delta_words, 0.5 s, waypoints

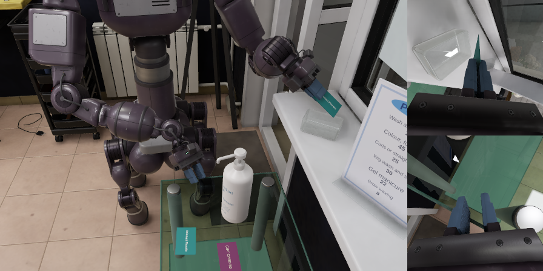R -24 778 722, 46 69 -56, -76 -1 -64, 21. L 334 508 801, 72 58 -39, 34 -77 -53, 2. Camera 1480, 0 64 77, 100 0 0

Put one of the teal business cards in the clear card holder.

R left 1 down 3 near 1 tipaway 0 L left 2 down 38 near 9 tipaway 0 close 2
